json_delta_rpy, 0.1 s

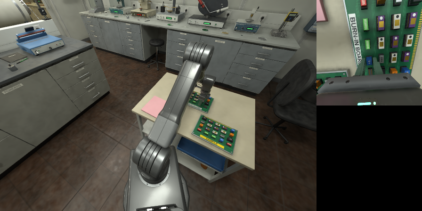R 519 -417 40, 0 0 -100, 79 -61 0, 22. Base. Camera -90 -9 737, 66 -6 -75, -9 -100 0

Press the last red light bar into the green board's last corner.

{"arm": {"position": {"x": -0.1, "y": 0.1, "z": 4.5}}}
